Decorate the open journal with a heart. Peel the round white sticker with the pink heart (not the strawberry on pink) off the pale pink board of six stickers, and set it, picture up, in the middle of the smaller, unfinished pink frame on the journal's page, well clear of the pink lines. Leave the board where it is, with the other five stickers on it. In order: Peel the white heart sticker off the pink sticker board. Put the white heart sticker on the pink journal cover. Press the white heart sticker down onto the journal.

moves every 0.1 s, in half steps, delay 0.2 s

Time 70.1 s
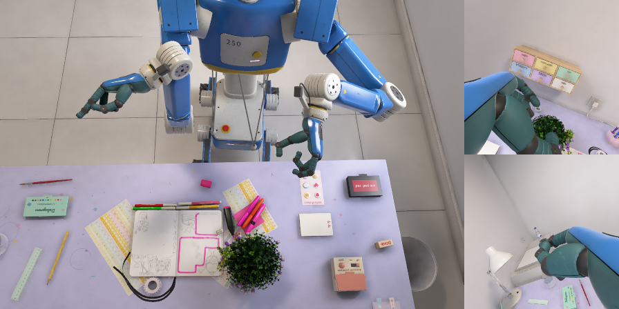C568 R437696345480531407402487517000t533578595i528606624m506540564e461767390 L539720330429552453447505585024t516483607i517432608m506457574e622745397

R633540479511462506500e515522518 L553538507507510481500t501490499i500504500
R632546482511462506500e507522516 L552540507505510482500t501492500i500502500
R627552489511462506500e504524518 L550542508505510482500t500501500i501503499
R622556493511462506500e499524518 L549542511507508481500t500500498i501507497m500500498
R616558498511462506500e497524519 L545542513507508481500t500499500i500501500m500499500
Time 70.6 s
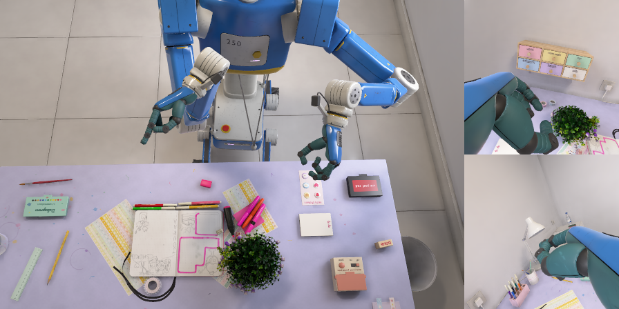C568 R468707341504538408402482488000t533578595i528606624m506540564e466772394 L552730332434564461455507589010t517472607i518436608m506457574e633745411

R610560501511462506500e498526521 L543544513507510481500t500497500i499498501m500500501
R605564505511462506500e499528522 L543546513506510480500t500498500i500500501m500500501
R598564508511462506500e504532529 L542546514504508480500t500499500i500499500
R590564510511462506500e494528525 L538544516505508482500i500499500
R586562512511460504500e482522519 L536546517507508481500
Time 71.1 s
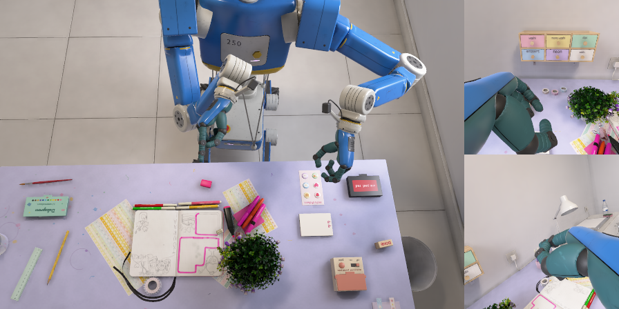C568 R498723341530548417413479456000t533578595i528606624m506540564e466779399 L564742335443576470463509593008t517470606i518438608m506457574e640743423

R579562515511462506500e481524522 L534546517507510481500
R574564517511462506500e492528530 L532548516507510481500
R569562522511462506500e495530533 L529548515507510481500
R565562523511462506500e492530532 L528550514507508481500
R560560526511462506500e480522524 L527550507505508482500
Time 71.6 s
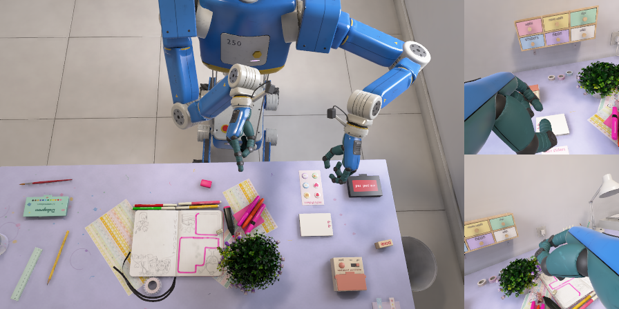C568 R519740346551557436432480429000t533578595i528606624m506540564e463785406 L573755339453586479472508596008t517470606i518437608m506457574e643741432

R554558528511462504500e459508507 L526550504505508482500
R550558532509462505500e441496491 L524552500506510480500
R548558533510462507500e435484481 L523552498506510480500
R554560526511462506500e435468468 L522552499507510481500
R561560514511462506500e452466467 L520554500505508482500
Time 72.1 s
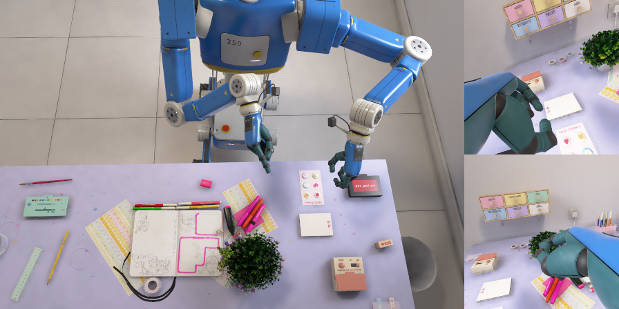C568 R534756354565565460460484410000t533578595i528606624m506540564e453787407 L580769340466593487481507598008t517470606i518437608m506457574e644740435

R570568499511462506500e479478479 L515556500505508482500
R575570490511462506500e504490489 L511556500505508482500
R576576488511462506500e511492491 L508556499507510481500
R571578488510464507500e513492490 L504558500507510481500
R559580489509466505500e511492491 L500554500505508482500
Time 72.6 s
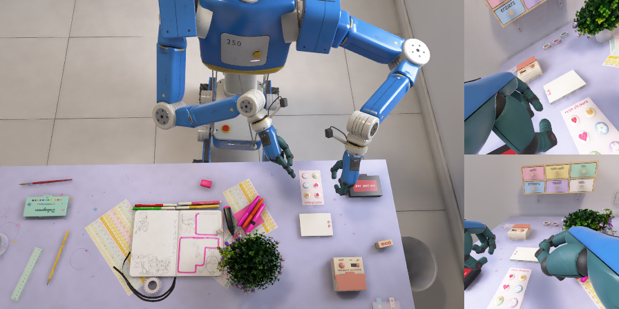C568 R552774355569571489491493401000t533578595i528606624m506540564e448782402 L585784339480598494490504599008t517470606i518437608m506457574e643743433

R546574490509470505500 L498548501504506485500
R530564493506476504500 L496536502503506488500
R520548495503480503500 L496528502502504490500
R508526499
R502506499 L496502502501502497500
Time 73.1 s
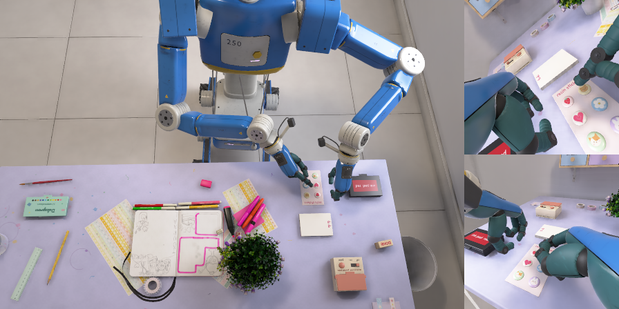C568 R563792354566574510516500401000t533578595i528606624m506540564e451780400 L585796339492600499496501600008t517470606i518437608m506457574e641748430

hold
hold
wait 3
R497494503 L497494503
hold
hold
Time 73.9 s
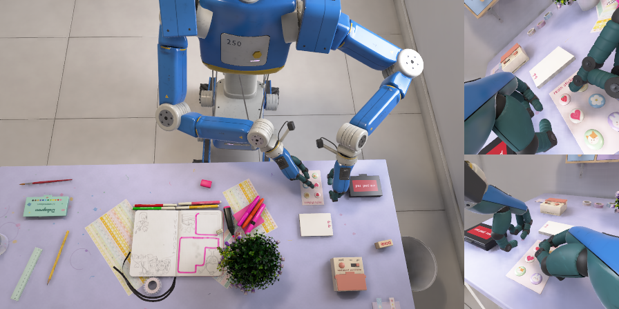C568 R563793354566574511517500401000t533578595i528606624m506540564e451780400 L585796339493600500497500600008t517470606i518437608m506457574e641748430

hold
L499498503
L496500506
R499496503 L495504509
L494504511
L494506511
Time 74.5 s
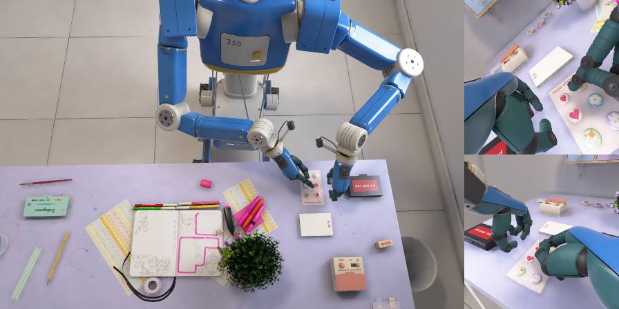C568 R563793354566575511517500401000t533578595i528606624m506540564e451780400 L585797340493600500497500600008t517470606i518437608m506457574e641749430

L493504510
L493506510
L493504510
L493506510
L493504510
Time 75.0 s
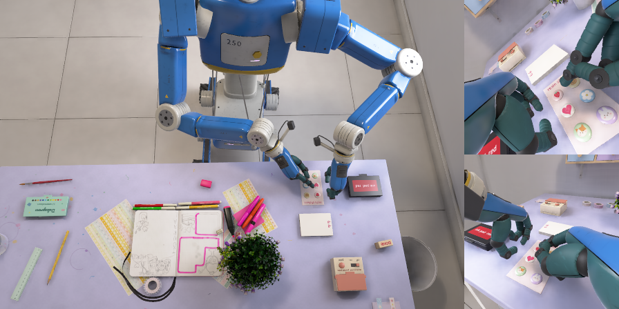C568 R563793354566575511517500401000t533578595i528606624m506540564e451780400 L583799342493600500497500600008t517470606i518437608m506457574e641750431

L495506509
L498504505
L499506503
L498506501
L498506501
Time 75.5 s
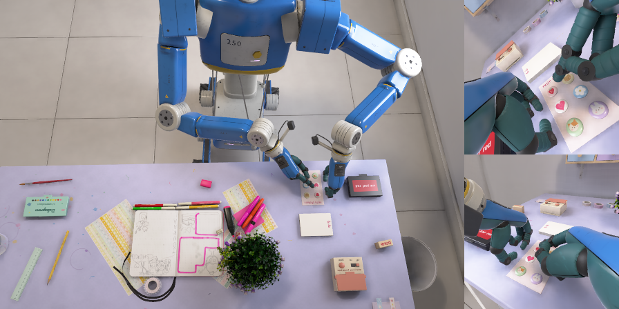C568 R563793354566575511517500401000t533578595i528606624m506540564e451780400 L583801343493600500497500600008t517470606i518437608m506457574e641751432

L499506503
L499506503
L499506503
L498496501
hold
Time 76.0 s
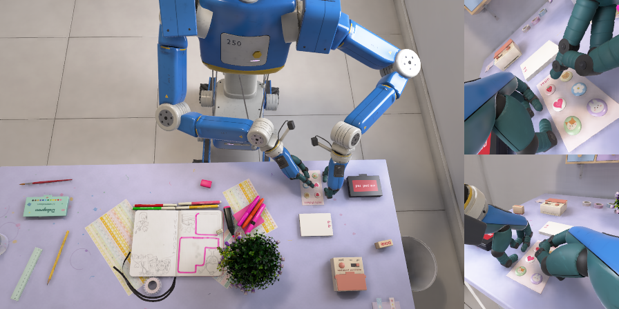C568 R563793354566574511517500401000t533578595i528606624m506540564e451780400 L583803343493600499497501600008t517470606i518437607m506457574e640752432

L498496501
hold
hold
hold
R501508513 L496498502
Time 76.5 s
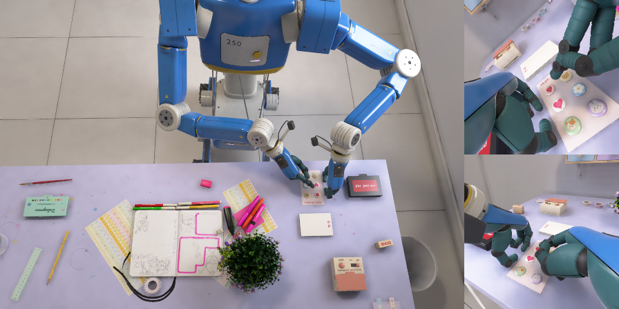C568 R563793354566575511517500401000t533578595i528606624m506540564e451780400 L583802343493600500497500600008t517470606i518437608m506457574e640751432

R505518522 L495496502
R507528525 L493496503499502498500
R505530520 L493498503
R502528514 L495500502
R501518506 L496500502
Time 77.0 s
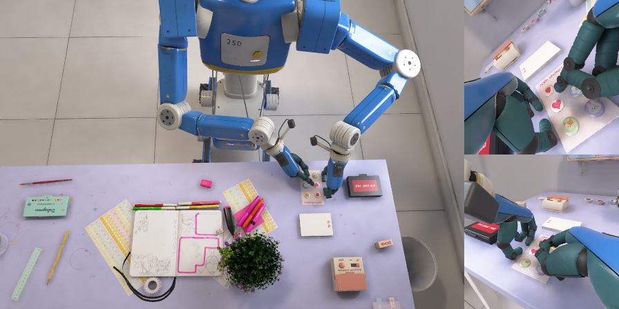C568 R564799358566575511517500401000t533578595i528606624m506540564e451783404 L582803344494600499498501600008t517470606i518437607m506457574e640752432

R499508503
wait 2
Lt501500501
hold
Li499499501
R501500502502502499500 L498502501
R501502502
R501502502
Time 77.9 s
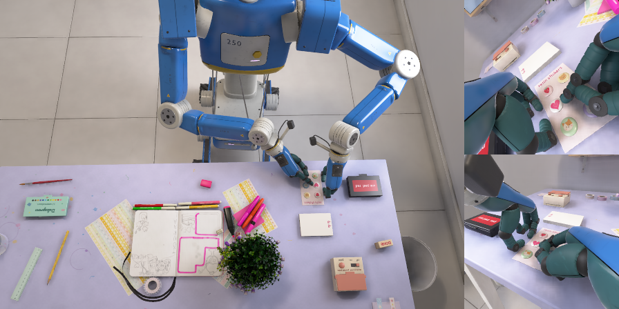C568 R564801358566574511517500401000t533578595i529606624m506540564e451785405 L582803344494600499498501600008t517469606i518437608m506457574e640752431

R502502499i500504498
R504504500i500504497
R506502499i500505497
R507502501i500505496
R509502500
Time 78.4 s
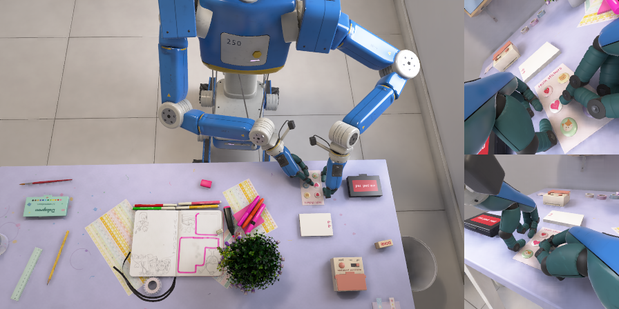C568 R565801359566574511516500401000t533578595i529607624m506540564e452785405 L582802344494600499498501600008t517469606i518437608m506457574e640752431

R510502502i500504495
R510500502i500503496
R507500501i499501497
R506498499i499498500
R509500500i500500502
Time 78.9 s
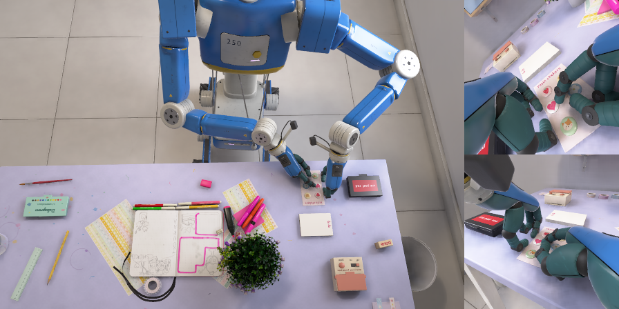C568 R568802359566574511516500401000t533578595i529612618m506540564e454785405 L582802344494600499498501600008t517469606i518437608m506457574e640752431

R512502501i500498503
R510502502i500498503 Lt501501500
R509502500
R507502501i499496502
R507502501
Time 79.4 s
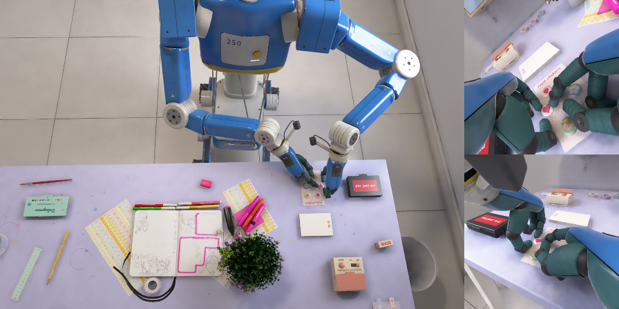C568 R570802359566574511516500401000t533578595i529613620m506540564e456785405 L582803344494600499498501600008t517470606i518437608m506457574e640752431

Ri499496502
hold
Ri499496502 Lt501500501i499499501
hold
R500498500500500500500
R498496501
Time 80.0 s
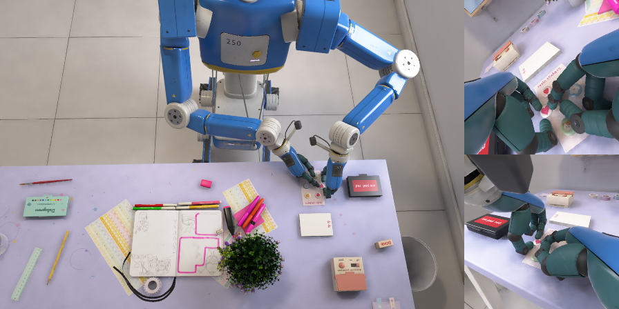C568 R570802358567574510515499401000t533578595i529611621m506540564e457785405 L582802344494600499497501600008t518470606i518436608m506457574e640752432

R498494501503498501500i500496501
R501494487
R504496474
R505500476i500501500
R503502492
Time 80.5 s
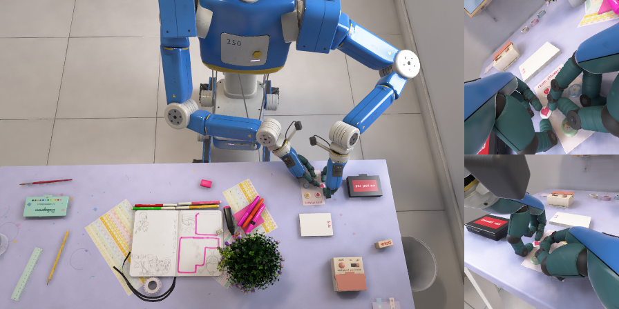C568 R571801356566574510516500401000t533578595i528606623m506540564e458784404 L582802344494600499498501600008t518470607i518436608m506457574e640752431

R503502503i500502500
R505502506i500502499
R506500508i499502499
R505500506 Lt501500500
R505498506
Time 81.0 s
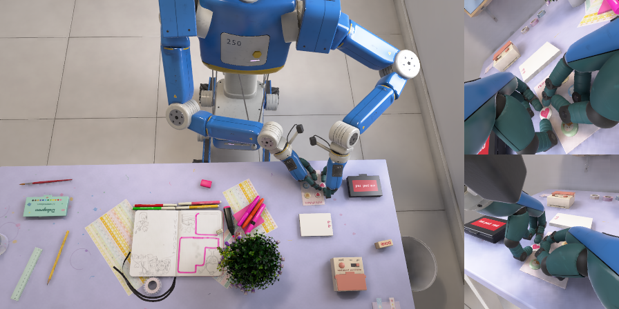C568 R572802355566574510516500401000t533578595i529610621m506540564e459784404 L582802344494600499498501600008t518470607i518436608m506457574e640752431

R504498505 Li500499501
Ri500498501
hold
hold
Ri500497501
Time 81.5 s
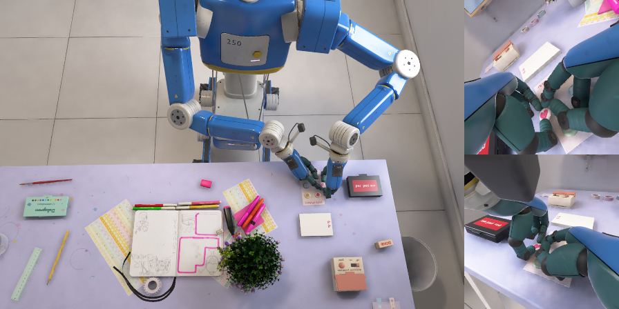C568 R573802356566574510515500401000t533578595i528612621m506540564e460784404 L582802344494600499497501600008t518470606i518436608m506457574e640752432

Lt500495500i500505500
Ri501496501
L497502503t500498500i501505500
Lt500500499i500501499
Lt500499499i500502499m500500498
Ri500496502 Lm500500497
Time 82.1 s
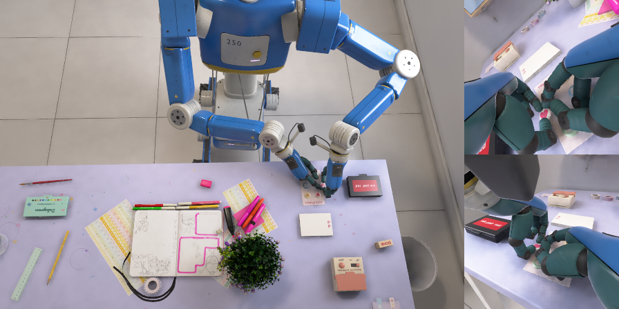C568 R573802356566574510515500401000t533578595i529610621m506540564e460784404 L582802344494600499497501600006t517469606i518438608m506457574e640752432

Lt500498499m500500497
R502500504 Lm500500497
hold
hold
R501496502i501496501
R499490503
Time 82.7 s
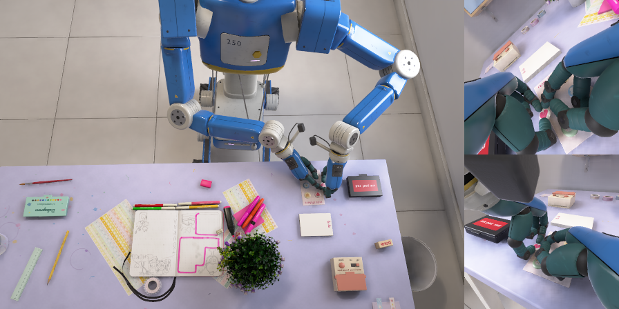C568 R573802356567574510515499401000t533578595i529610621m506540564e460784404 L582803344494600499497501600006t517468606i518438608m506457569e640752432

R496484502 L496498502
R495478502 L497492503500500500500
R487474499500498500500i500501500 L499484503
R482468499i499503499 L498474501m500499499
R476456500 L489458505
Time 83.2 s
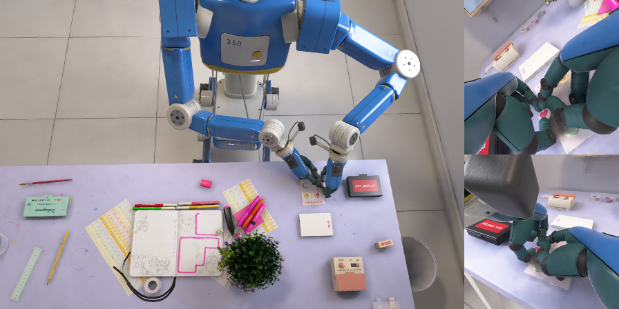C568 R572798356566574511516500401000t533578595i529607622m506540564e459783403 L582802344493600499497501600006t517468606i518438608m506457569e640752432

R465448500e474482481 L474444510
R441444496500500500500e447472476 L446436511499502498500
R417446491e427470478 L418438508500502496500
R400454488500502500500e417476491 L398448502
R396462488 L390460499501502497500
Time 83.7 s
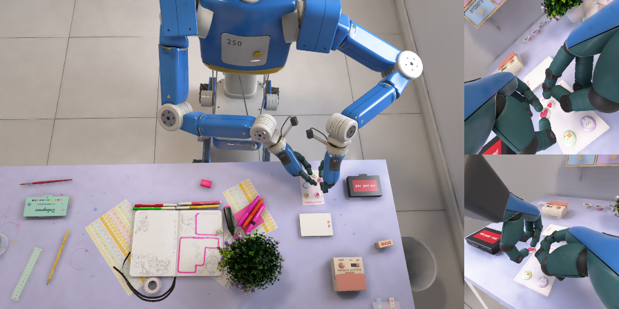C568 R561787355566574511516500401000t533578595i529610621m506540564e448779399 L573789345494600499498501600006t517468606i518438608m506456568e638750425

R393470487 L388470496501502497500
R392476485 L387478494500502496500
R391482483503502501500 L386484490
R391486483 L385488488500502496500
R395490481 L389492482
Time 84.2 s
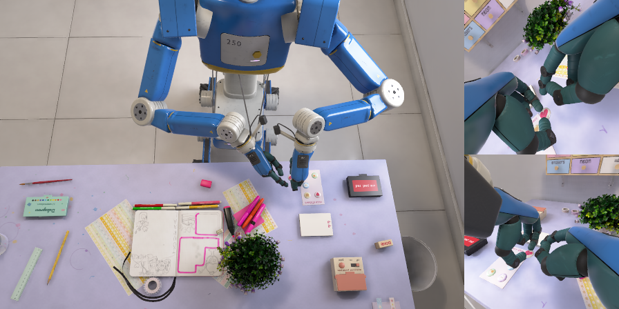C568 R534780351566574510515500401000t533578595i529610621m506540564e427775403 L545783343497600499499501600006t517468606i518438608m506456568e620758402

R393494478e417472535 L387496478499502498500
R393496476e422468537 L390502475499502498500
R394498475500502500500e428468539 L393504472498502496500
R394502473 L392508465
R396508470 L397510461499502498500t501499500i501503498e402486463
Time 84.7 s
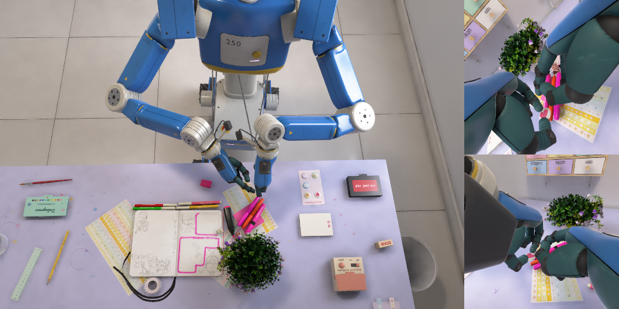C568 R507779345566574510514501401000t533578595i529610621m506540564e407768412 L518783337500600500501500600006t517468606i518438608m506456568e595759385

R397510465 L401516455499502498500
R399514462500502500500 L405518446499502498500
R404518458 L413526438499502498500
R411522453 L423528432499502498500
R422526449 L437530428497502499500
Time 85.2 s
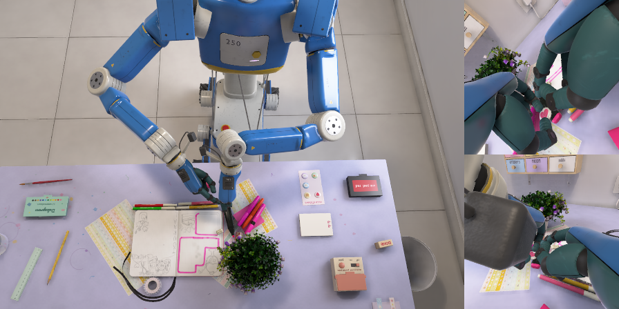C568 R482782336567574509513501401000t533578595i529610621m506540564e396762420 L493788325503600500502499600006t518468606i518439607m506456568e570755378

R438530451 L452528432497502499500
R460528455499502503500 L469526441
R475522463 L483520453
R490512478 L496510471
hold
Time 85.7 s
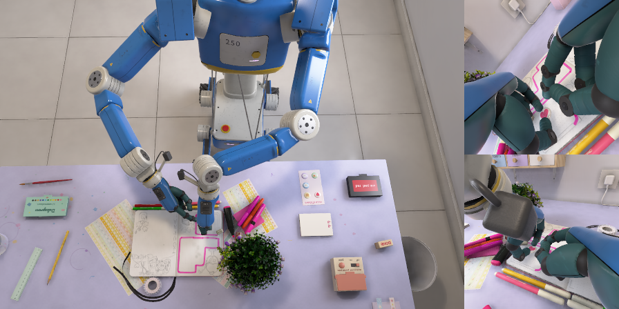C568 R467790323566574509512501401000t533578595i529610621m506540564e397762419 L481795309505600500503500600006t518468606i518439607m506456568e552751378

hold
hold
hold
hold
hold
R503496503 L503498501
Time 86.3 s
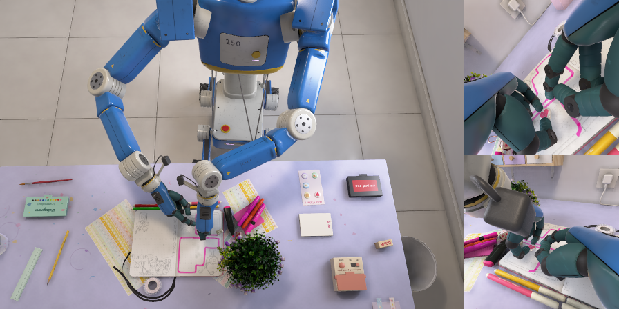C568 R467790322566575508512501401000t533578595i529610621m506540564e397762418 L481795307505600500503500600006t518468606i518439607m506456568e551751378

L504498500
R503498501
R503498501
hold
hold
L502498504
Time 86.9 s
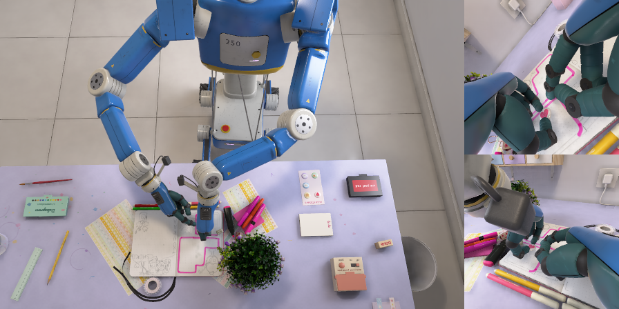C568 R467791322566575508512501401000t533578595i529610621m506540564e398763418 L481796307505600499503500600006t518468606i518439607m506456568e551751378

L502502504
L502508504499500498500
L501510502
L501508502
L501506502
L502506504
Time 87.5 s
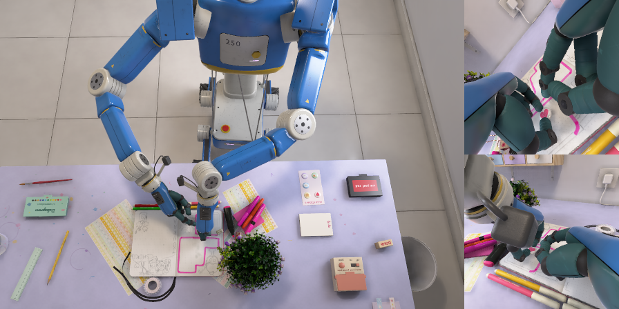C568 R467791322566575508512501401000t533578595i529610621m506540564e398763418 L481798307506600499503501600006t518468606i518439607m506456568e551752378

L502506504
L503506501
L503506501
L503504501
L501496502
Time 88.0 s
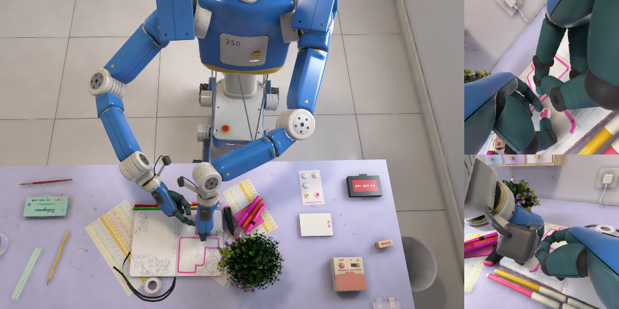C568 R467790322566575508512501401000t533578595i529610621m506540564e398763418 L481800307505600499503501600006t518468606i518439607m506456568e550753379

hold
hold
hold
hold
hold
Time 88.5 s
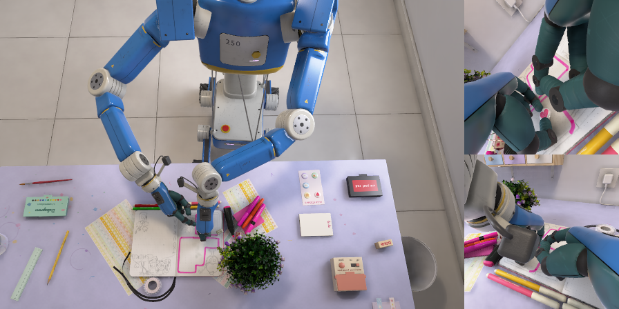C568 R467791322566575508512501401000t533578595i529610621m506540564e398763418 L481800307505600499503501600006t518468606i518439607m506456568e550753379

R515508504
R527522506
R532532508
R526532504497502499500
R519528503
R510520502
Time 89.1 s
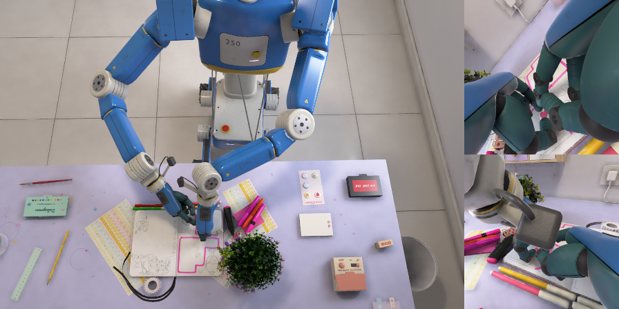C568 R471795323566575508512500401000t533578595i529610621m506540564e400766418 L481800307505600499503501600006t518468606i518439607m506456568e550753379

R505508502
Lt500498499i500502500
hold
hold
Lt500499500i500501500
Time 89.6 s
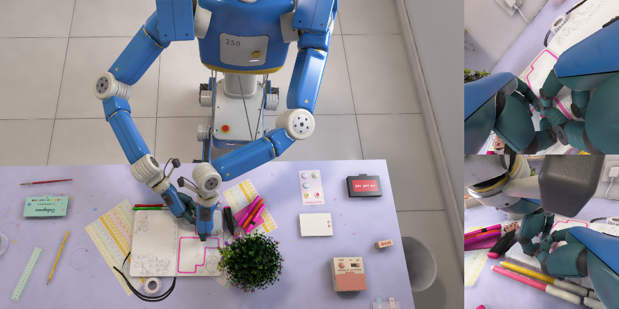C568 R473799323567574507511499401000t533578595i529610621m506540564e401768418 L481800307506600499503501600006t518468606i518439608m506456568e550753379

R503502501 Lt500501500i500500499
R505504502 Lt500502500i500498500
R505504502 Lt500505501i500496499
R505504502 Lt499507500i499490500m500500502
Ri498498501 L503494501t499507500i499489500m500501503
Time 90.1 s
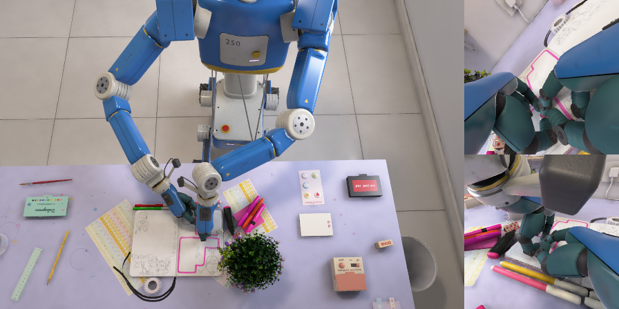C568 R473799323567574506511499401000t533578595i530611621m506540564e401768419 L481800307505600499503501600008t518469606i518438608m506456568e550753379

L503484501t499506499i499494500m500501504
R503500503 L503472501501500502500t499503500m500500503
R501488502i498498501 L506460504501500508500i500501500m500500503
R499474503i498497501 L511454510502502519500
R497460503i498497501 L522448525502504530500t500499500
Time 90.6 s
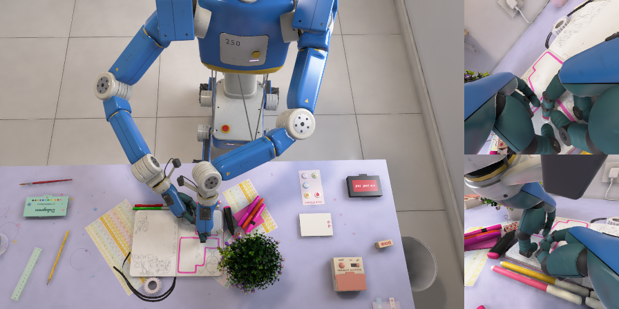C568 R473799323567574506511498401000t533578595i529611621m506540564e401768418 L481797308505600499503500600021t517478606i517428607m506457573e552752378

R494454507i501500500 L532444538503504536500
R483448516 L543448551505504540500
R471444524i501501499 L546458558505504540500
R459448531 L549466561505506540500
R454454534i500501500 L548472564504506538500e590548543
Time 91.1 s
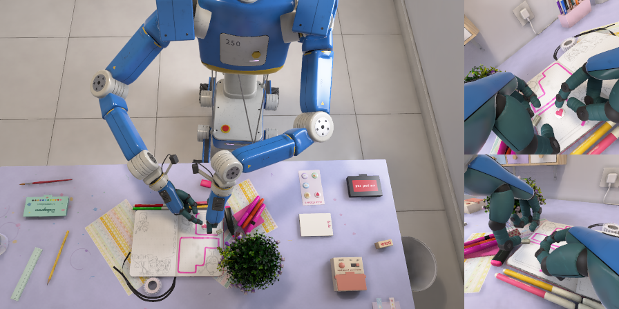C568 R471790325567574507511499401000t533578595i529609622m506540564e396763420 L486785316477597502506500600020t517477606i517429607m506457574e573760381

R452460535 L545478561504504538500e580546547
R452462535 L540482554504504533500
R463472530 L533488544503504527500
R472480521 L526490532503504521500
R487488510 L514494520
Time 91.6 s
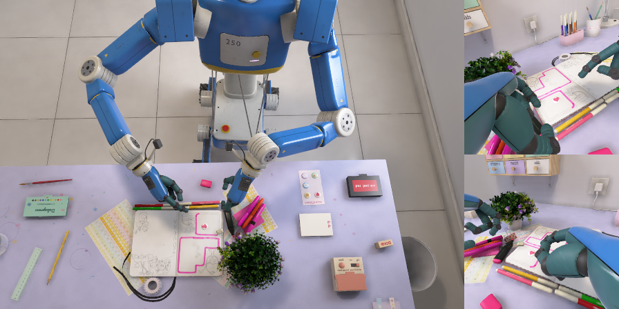C568 R459780333567574507511499401000t533578595i529610622m506540564e388757429 L496778330449586505510500599020t517477606i517429607m506457574e592771392

R495494504
hold
hold
hold
L503498503
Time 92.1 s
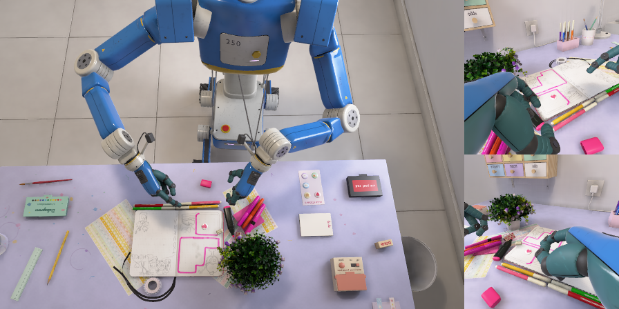C568 R456778335567574507511500401000t533578595i529610622m506540564e387756431 L498778333443582507511500599020t517477606i517429607m506457574e594773394

hold
L503498501
hold
hold
hold
hold
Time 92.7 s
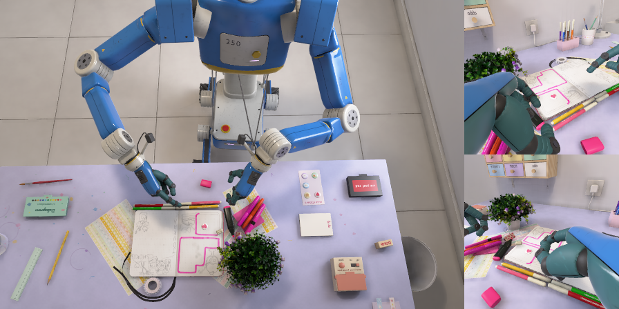C568 R456778335567574507511500401000t533578595i529610622m506540564e387756430 L498778333443582507511500599020t517477606i517429607m506457574e594773395

hold
hold
hold
hold
hold
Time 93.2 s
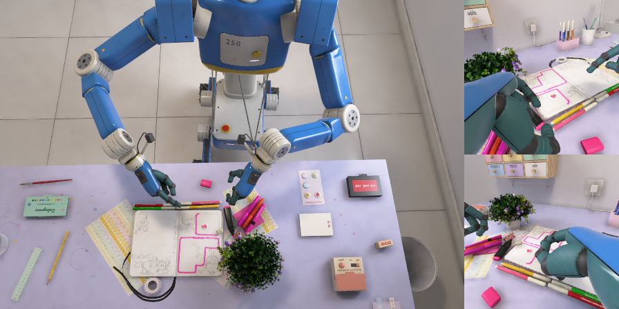C568 R456778335567574507511500401000t533578595i529610622m506540564e387756430 L498778333443582507511500599020t517477606i517429607m506457574e594773395

done
